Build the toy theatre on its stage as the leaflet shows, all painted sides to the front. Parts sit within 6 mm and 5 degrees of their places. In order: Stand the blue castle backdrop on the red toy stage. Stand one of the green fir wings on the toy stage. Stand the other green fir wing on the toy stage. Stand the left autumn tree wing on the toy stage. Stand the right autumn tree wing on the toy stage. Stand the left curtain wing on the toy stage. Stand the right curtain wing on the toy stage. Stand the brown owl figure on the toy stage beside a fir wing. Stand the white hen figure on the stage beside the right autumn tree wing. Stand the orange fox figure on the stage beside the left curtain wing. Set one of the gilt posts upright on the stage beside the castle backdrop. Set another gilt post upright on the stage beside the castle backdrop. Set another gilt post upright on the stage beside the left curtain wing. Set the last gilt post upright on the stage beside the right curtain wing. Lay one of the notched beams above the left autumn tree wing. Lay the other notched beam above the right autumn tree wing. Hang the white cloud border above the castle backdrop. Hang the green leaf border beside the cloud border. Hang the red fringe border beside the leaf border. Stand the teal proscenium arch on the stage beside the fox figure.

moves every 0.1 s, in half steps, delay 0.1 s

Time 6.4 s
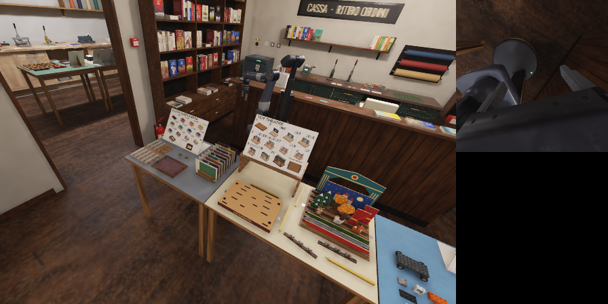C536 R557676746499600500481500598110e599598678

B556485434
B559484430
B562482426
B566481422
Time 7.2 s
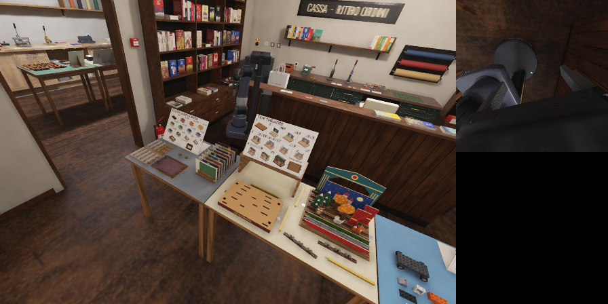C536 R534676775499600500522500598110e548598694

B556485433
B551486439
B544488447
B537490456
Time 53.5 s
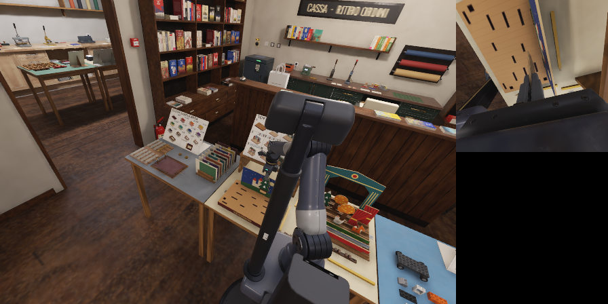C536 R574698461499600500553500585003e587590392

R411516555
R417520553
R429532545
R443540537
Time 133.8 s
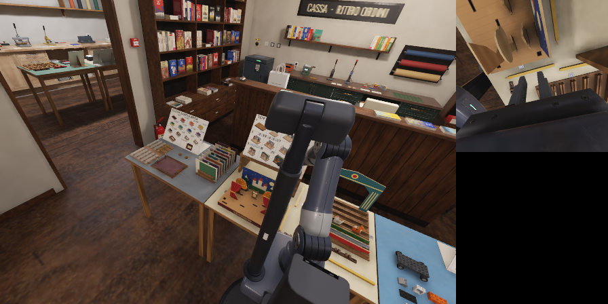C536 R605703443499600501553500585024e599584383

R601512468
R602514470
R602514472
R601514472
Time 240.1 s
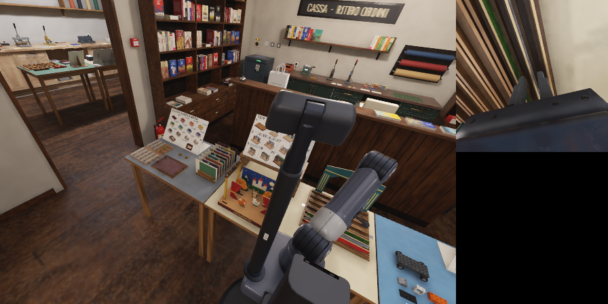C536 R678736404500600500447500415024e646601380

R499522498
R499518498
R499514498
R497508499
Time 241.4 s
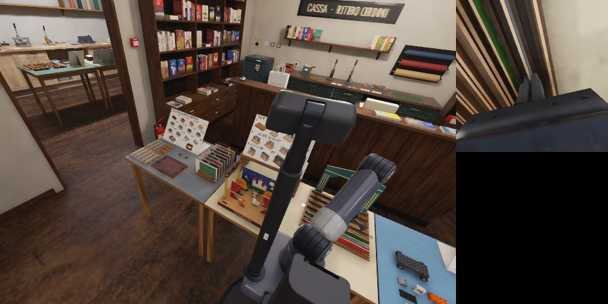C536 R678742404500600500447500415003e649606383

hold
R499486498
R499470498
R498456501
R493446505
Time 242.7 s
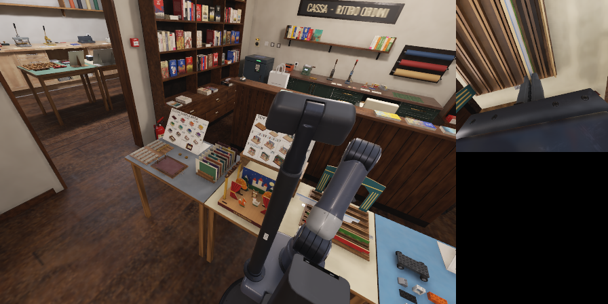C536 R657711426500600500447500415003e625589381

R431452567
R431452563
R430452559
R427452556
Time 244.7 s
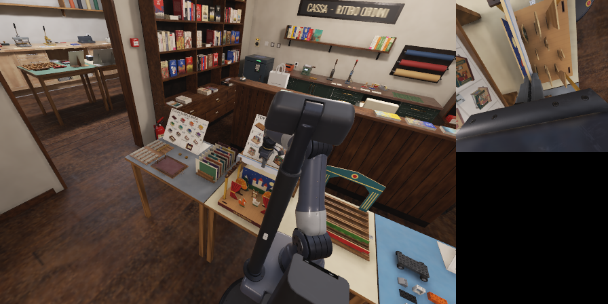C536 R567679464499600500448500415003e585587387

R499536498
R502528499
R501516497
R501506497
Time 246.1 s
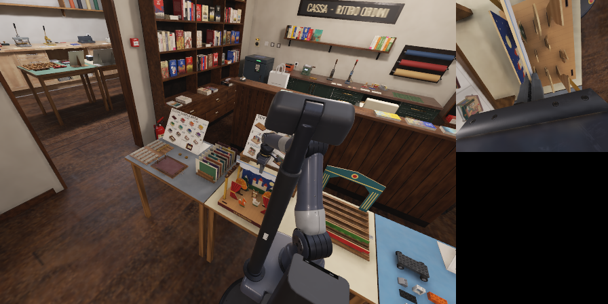C536 R567689464499600500448500415003e583590391

R501508497
R501508497
R501508497
R502508499
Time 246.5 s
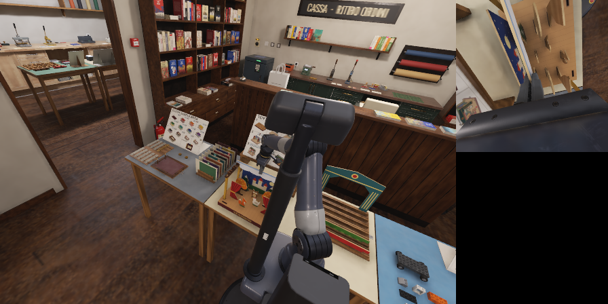C536 R567691464499600500448500415003e583590392

R502508499
hold
R501498497
hold
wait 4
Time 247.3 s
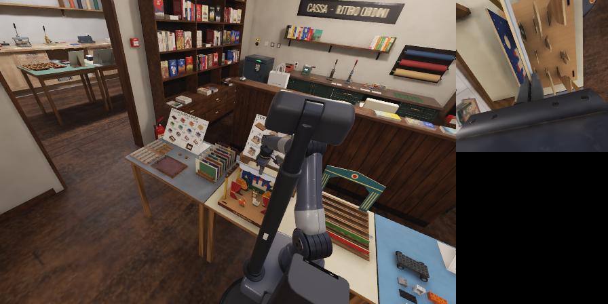C536 R567692465499600500448500415003e583591393

R501498497500500500513
hold
hold
hold
hold
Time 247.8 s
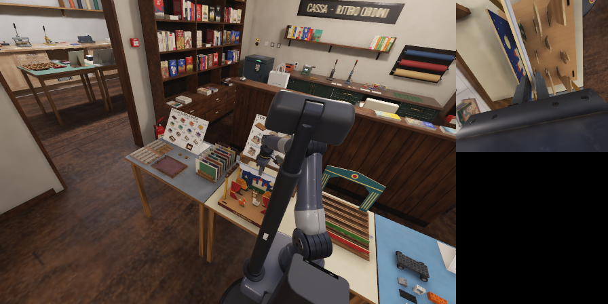C536 R567692464499600500448500415016e583591393

R501490497
R503476497
R514464491
R526456482
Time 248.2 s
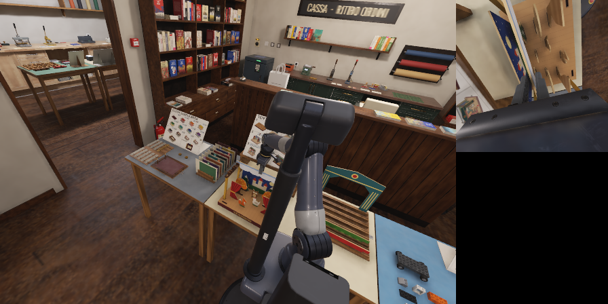C536 R567688464499600500448500415016e584590392

R547458470
R572464459500500500508
R589476451
R594488449
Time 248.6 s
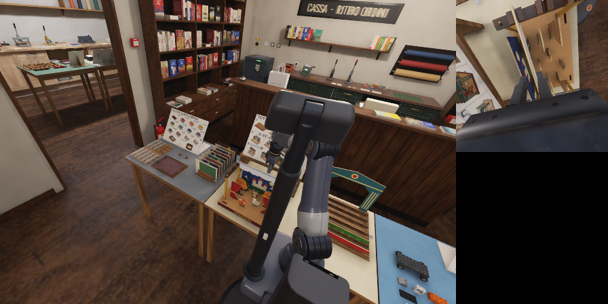C536 R580680457499600500448500415024e589585383

R599498450
R601504449
R601514451
R596522453
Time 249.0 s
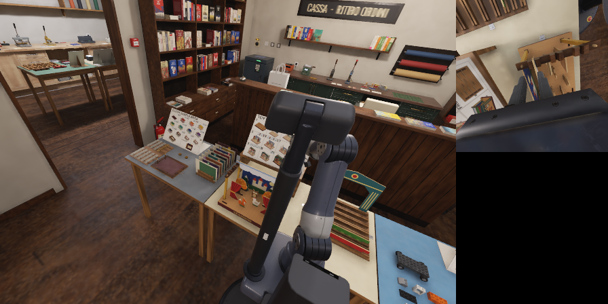C536 R602680447499600501448500415024e596580374

R595530455
R595538455
R591544457
R591548457
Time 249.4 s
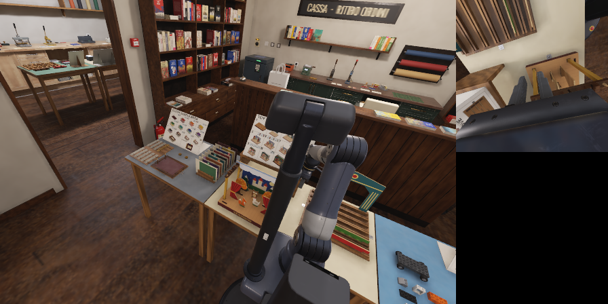C536 R622688437499600501448500415024e602580371

R590550459
R590552459
R590554459
R586552461
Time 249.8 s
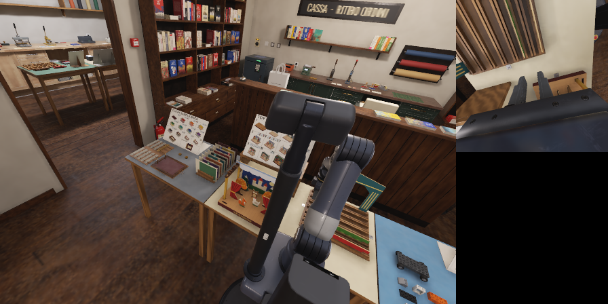C536 R642699429499600501448500415024e611582374

R586554461
R588556460
R588558460
R583558464
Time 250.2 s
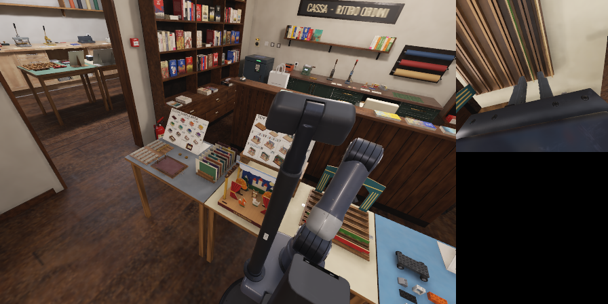C536 R662712420499600500447500415024e624588378

R579564465
R575570467
R558570473
R534560483
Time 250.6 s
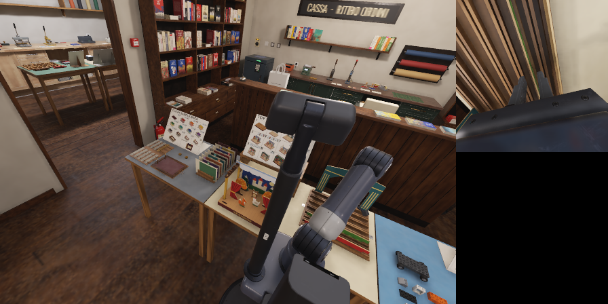C536 R679726413499600500447500415024e640597381

R515538495
hold
R499502498
hold
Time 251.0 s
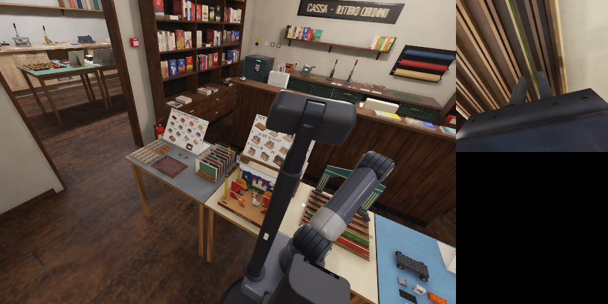C536 R682733412500600500447500415024e646603383

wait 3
R498498501
hold
hold
R499502498
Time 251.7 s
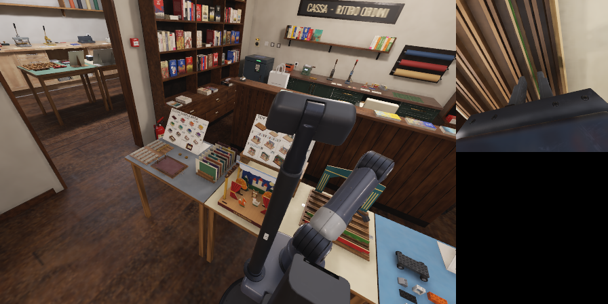C536 R682733412500600500447500415024e646603383

R499514498
R499528498
R499530498
R499522498
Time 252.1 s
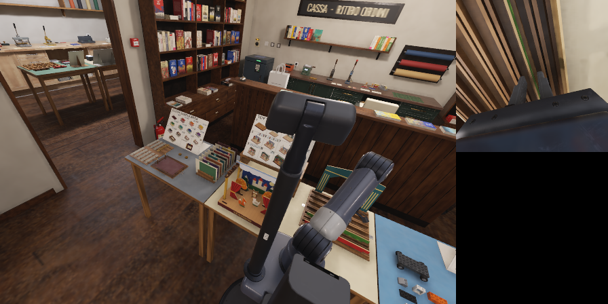C536 R682737412500600500447500415024e648605384

R500516500
R500514500
R497510499
hold
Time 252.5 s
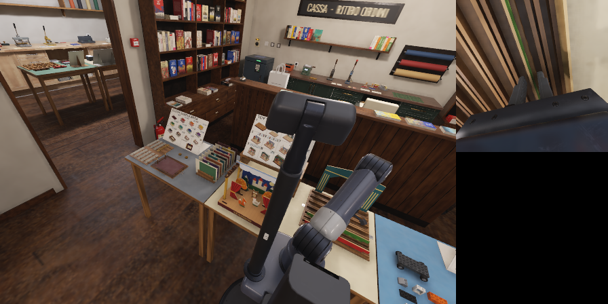C536 R682741412500600500447500415024e650608386

hold
R500498500502500499476
hold
hold
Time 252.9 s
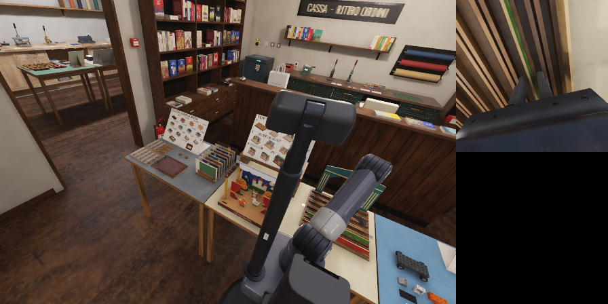C536 R682742412500600501447501415019e650609386

R499498498
hold
hold
hold
hold
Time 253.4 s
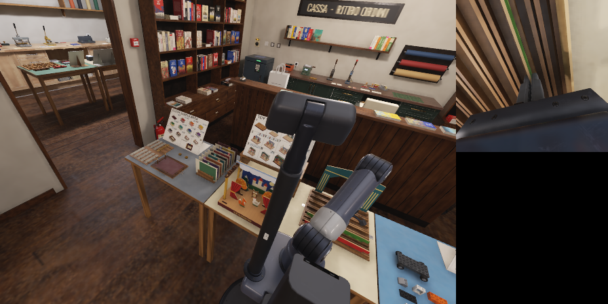C536 R682742412500600501447501415003e650609386

R499486498
R499470498
R497454499
R494442500
R479426507
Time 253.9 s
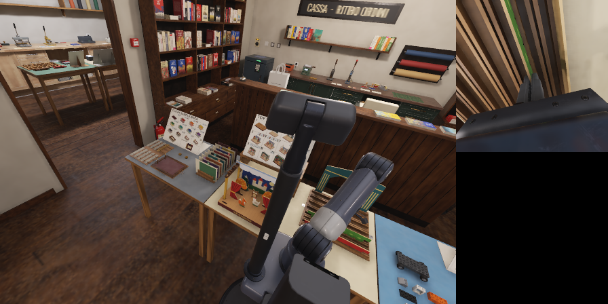C536 R682736412500600501447501415003e647605384

R464414517
R453412523
R445414524499500503500
R439416526
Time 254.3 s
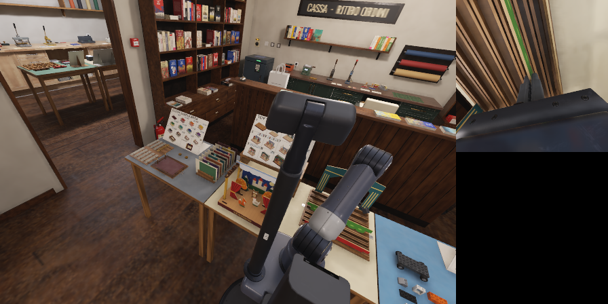C536 R675718415500600501447501415003e635593379

R438418529
R436420529
R436422529
R432424531
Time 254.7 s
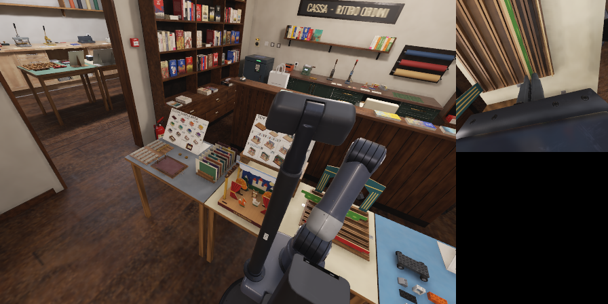C536 R661700421500600501448500415003e621585373

R430426531
R429430532
R428438530
R425450529
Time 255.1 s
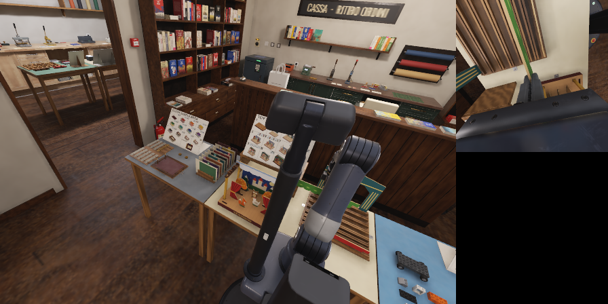C536 R643682429500600501448500415003e607579366

R423460528
R416470528
R408476529
R405482530
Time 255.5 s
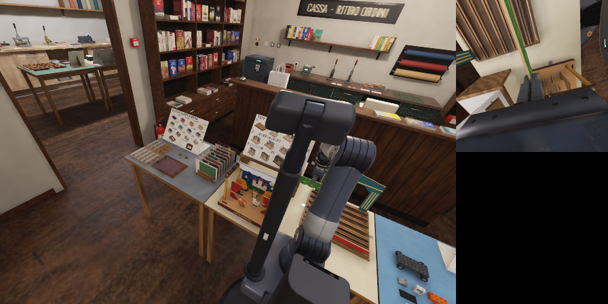C536 R628675434499600501448500415003e602578363

R404486528
R402490529
R399492528
R399494528
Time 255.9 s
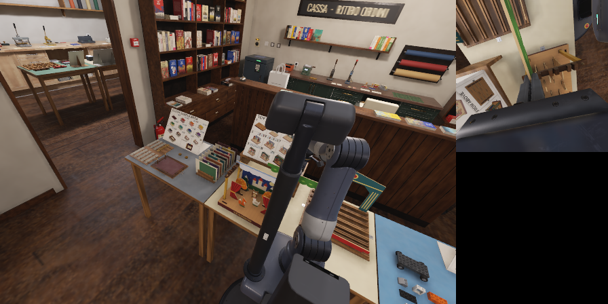C536 R606672441499600500448500415003e597578364

R398496528
R399500528
R399504528
R401510527
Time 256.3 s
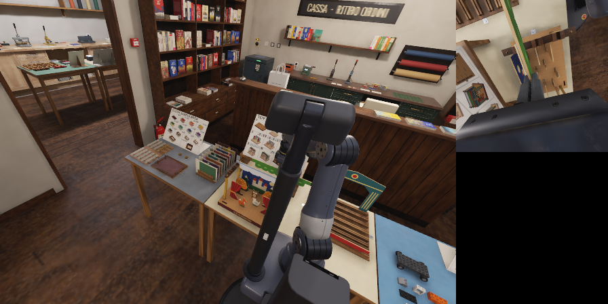C536 R583671447499600500448500415003e591579369

R405518526
R425528521
R450538514
R475544507
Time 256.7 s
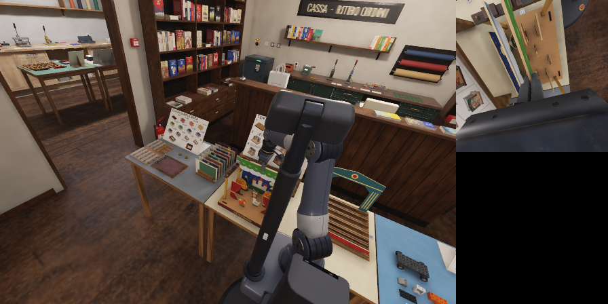C536 R563675452499600500448500415003e585582377

R492542501
R499536498
R502528499
R502516499
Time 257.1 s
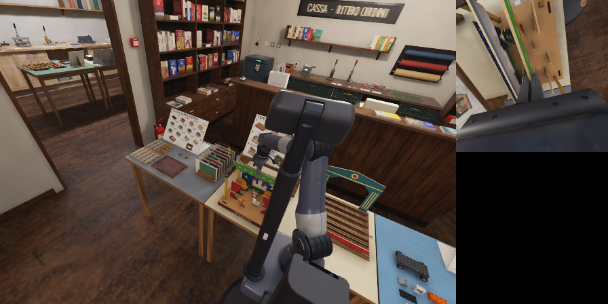C536 R559684453498600500448499415003e582585382

hold
hold
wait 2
R503500497
hold
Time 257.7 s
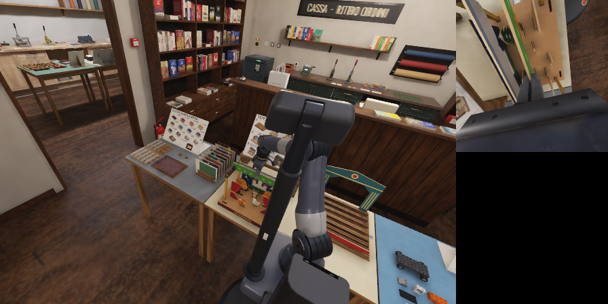C536 R559686453498600500448499415003e582585383

R503498497
hold
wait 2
R502500499
R502502499
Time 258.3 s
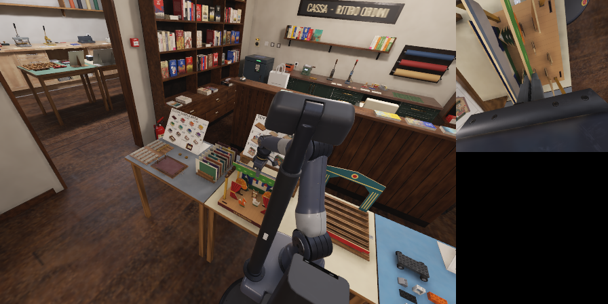C536 R560686453498600500448499415003e582585383

R502504499
R501506497
R501508497
R502508499
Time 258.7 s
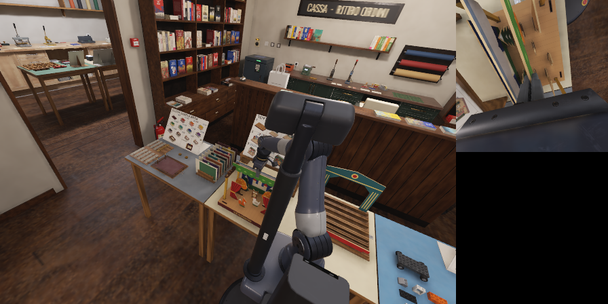C536 R560688453499600500448499415003e582585383

R502508499
R501510497
R501510497
R501508497
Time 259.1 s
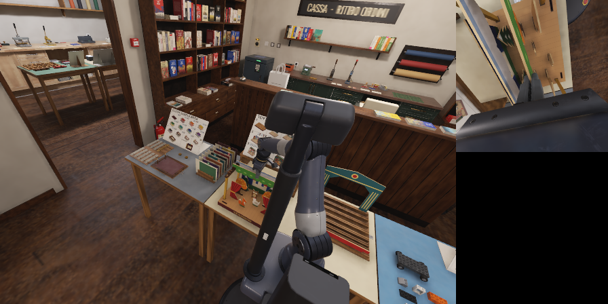C536 R560690453499600500448499415003e582586384

R501508497
R502510499
R502508499
R501498497
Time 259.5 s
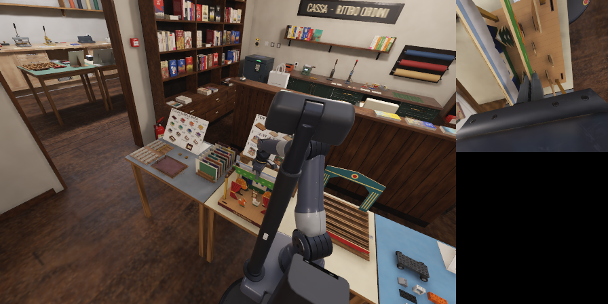C536 R560692453499600500448500415003e581587385

hold
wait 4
R502498499500500500513
R501500497
R501500497
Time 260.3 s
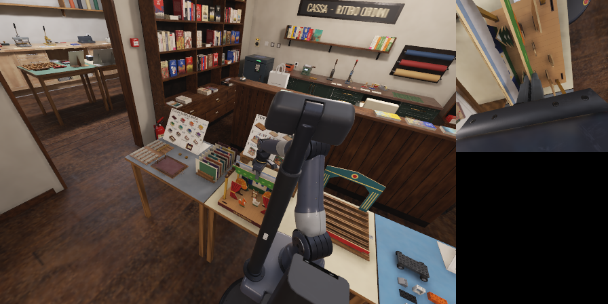C536 R560692453499600500448499415004e581587385

hold
hold
R503488497
R505474496
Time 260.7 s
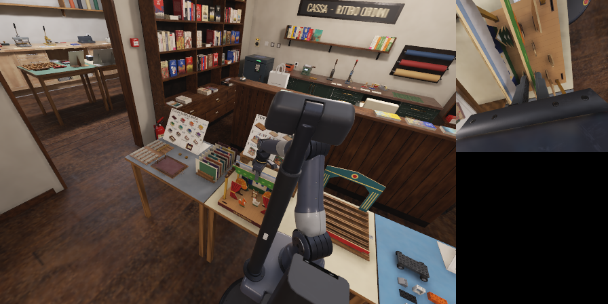C536 R560691453499600500448499415016e581586385

R512464492
R524458485
R546458473
R571462460500500500508
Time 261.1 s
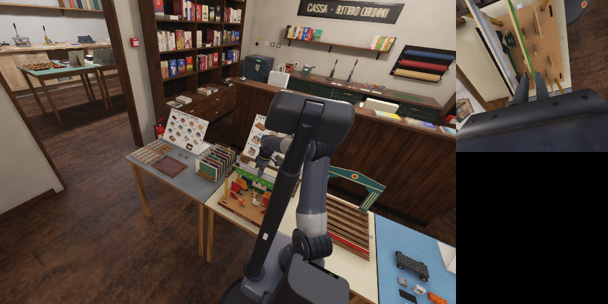C536 R564684451499600500448500415016e583584381

R589474451
R597486446
R597498446
R598506448
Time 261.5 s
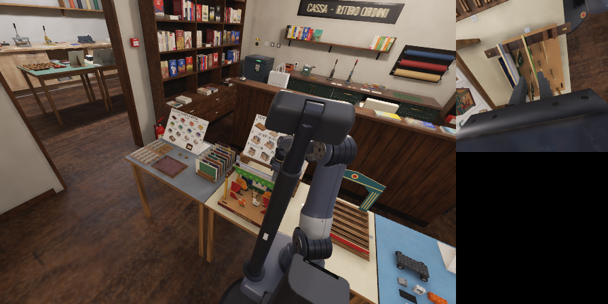C536 R583679441498600501448500415024e591579369

R600514447
R598524448
R595532451
R592538454
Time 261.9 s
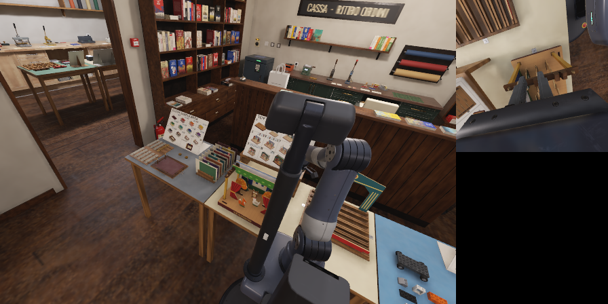C536 R604683430498600501448500415024e596577361

R590544455
R590550455
R591552457
R591554457
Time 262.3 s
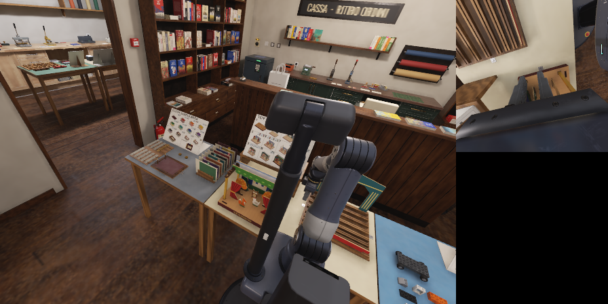C536 R624693420498600501447500415024e601577361

R588554456
R586554456
R587556458
R587558458
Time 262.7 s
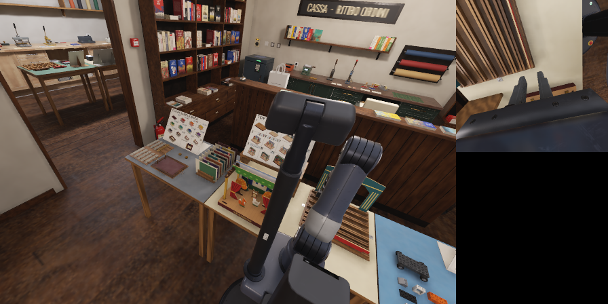C536 R643705411499600501447500415024e611580367

R587558458
R585560459
R581568460
R576574464
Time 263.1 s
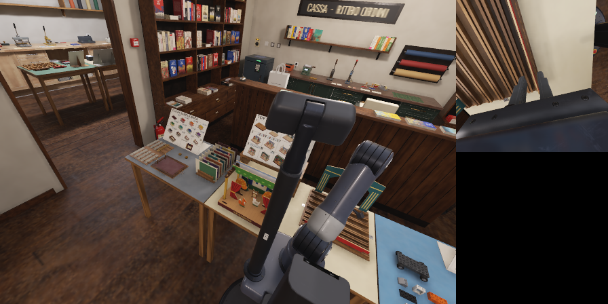C536 R664720401499600501447500415024e632589373

R558568473
R536562483
R516542492
hold
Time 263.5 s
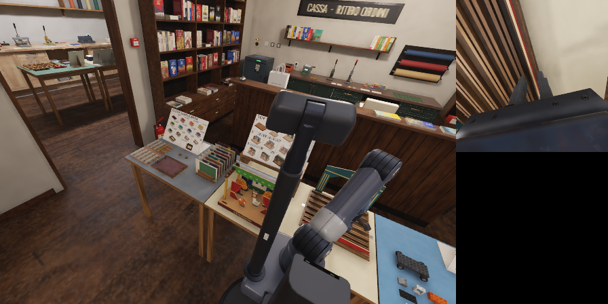C536 R673732397499600500447500415024e642596376

hold
hold
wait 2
R498500501
hold
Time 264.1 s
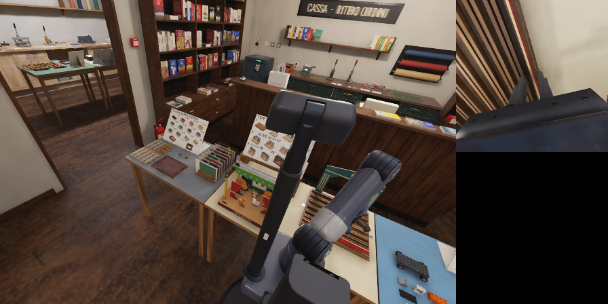C536 R673733397500600500447500415024e644598376

hold
R499502498
R499516498
R499530498
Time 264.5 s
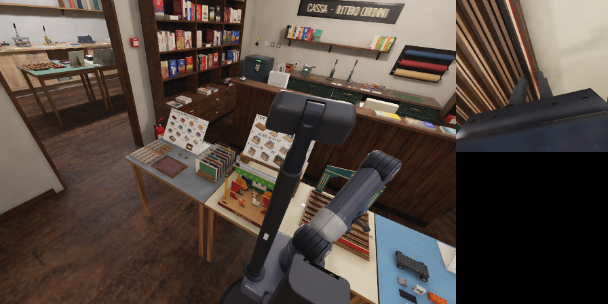C536 R673734397500600500447500415024e644598377

R500530500
R500522500
R499518498
R499516498
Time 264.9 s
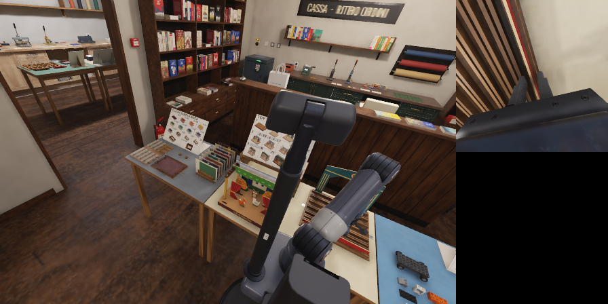C536 R673740397500600500447500415024e648602379

hold
hold
R497500499502500499476
R497500499
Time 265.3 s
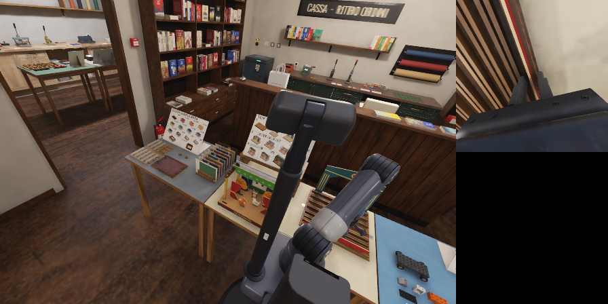C536 R673742397500600501447500415024e649604380

hold
hold
hold
hold
